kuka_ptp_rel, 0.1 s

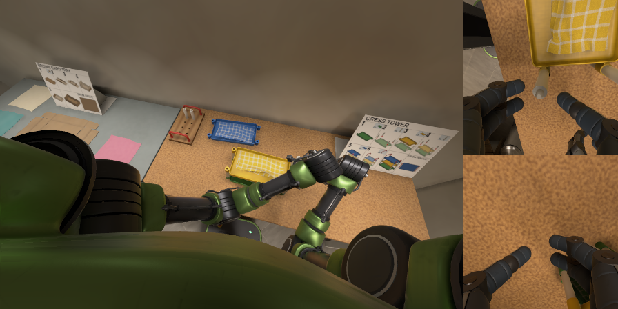R joints 20 -6 126 -9 -81 -167, 436 -373 164, 0 0 -100, -82 57 0, 21, tips 0 -20 145, 12 18 146, -12 18 147. L joints -60 23 104 -24 -100 -145, 365 -210 245, -10 2 -100, 96 -26 -10, 37, tips 0 27 145, 12 -26 146, -12 -27 146. Torso joints 734. Base. Camera 95 12 870, 45 10 -89, 22 -97 0

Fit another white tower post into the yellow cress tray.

R: GRIP(20.8)
L: PTP_REL {A1 0.40, A2 -0.11, A3 0.38, A4 -0.54, A5 -0.55, A6 0.71}
L: GRIP(37.2)
